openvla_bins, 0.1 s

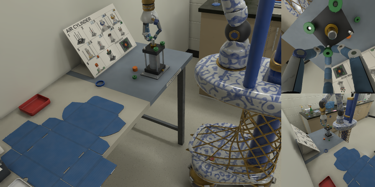R 54 -297 1311, 10 78 61, -98 -4 20, 19, tips 0 -18 146, 16 8 146, -14 9 146. Base. Camera 1580, -10 -78 -61

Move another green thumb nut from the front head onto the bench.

131 123 134 128 128 128 8 128 128 128 128 128 128 128 128 128 128 128 128
